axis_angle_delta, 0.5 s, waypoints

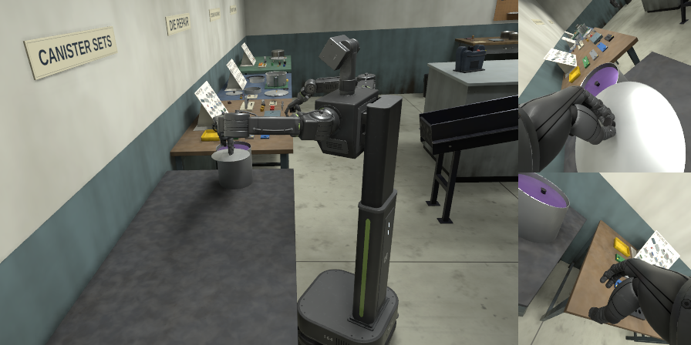R 524 -375 274, 0 0 -100, 97 25 0, 44, tips 13 11 104, 20 68 105, 5 67 105, -8 34 55, -18 33 50. L 561 157 244, -1 0 -100, -55 83 1, 8, tips 12 -25 104, 21 -45 106, 6 -46 105, -8 -36 47, -18 -35 43. Base. Camera -556 1473 908, 54 -74 -41, -82 -57 -5

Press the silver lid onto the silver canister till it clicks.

right position: 0.0 -0.1 0.0; thumb: 0.0 0.0 0.0; ring: 0.0 0.0 -0.1; little: 0.0 0.0 0.0
left position: 9.6 -11.2 0.1; rotation: -0.02 -0.06 1.00 8.6; gripper: 0.0; thumb: 0.3 -1.3 -0.4; index: -0.2 0.8 -0.3; middle: -0.1 0.4 -0.2; ring: 0.0 0.1 0.1; little: 0.0 0.0 0.0
base: 0.0 0.0 0.0
